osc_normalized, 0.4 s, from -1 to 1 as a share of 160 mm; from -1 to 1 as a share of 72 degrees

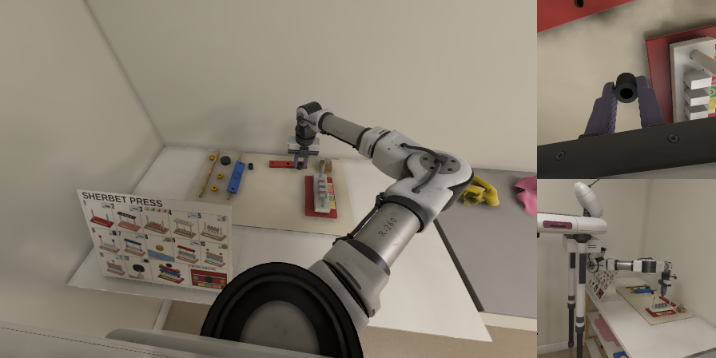R 793 -53 920, 1 0 -100, 3 -100 0, 23. Base. Head 7 50. Camera 247 9 1462, 64 8 -77, 12 -99 0

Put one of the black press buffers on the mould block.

[-0.398, -0.263, 0.281, 0.000, 0.000, 0.000, 0.99, 0.000, 0.000, 0.000, 0.000, 0.000]
